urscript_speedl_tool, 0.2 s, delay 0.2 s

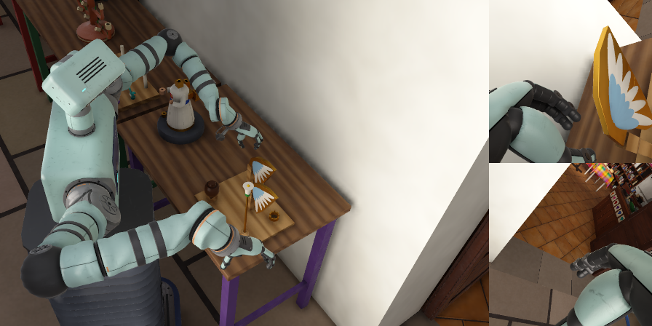R 65 943 586, 0 100 0, 99 0 15, 81, tips 13 -10 103, 18 89 104, 3 90 105. L 98 1239 1253, 8 99 11, -100 8 -1, 32, tips 13 -17 104, 20 -61 105, 5 -62 105. Base. Camera 1433, 5 73 69, 100 -6 0

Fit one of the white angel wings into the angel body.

speedl(in_tool([0.000, 0.000, 0.000, 0.00, 0.00, 0.00]), a=5) # right
rq_move(0) # right
set_thumb([0.000, 0.000, 0.000]) # right
set_index([0.000, 0.000, 0.000]) # right
set_middle([0.000, 0.000, 0.000]) # right
speedl(in_tool([0.003, -0.013, 0.005, -0.09, 0.31, -0.64]), a=5) # left
rq_move(154) # left
set_thumb([0.000, 0.000, 0.000]) # left
set_index([0.000, 0.000, 0.000]) # left
set_middle([0.000, 0.000, 0.000]) # left
set_base([0.000, 0.000, 0.00])
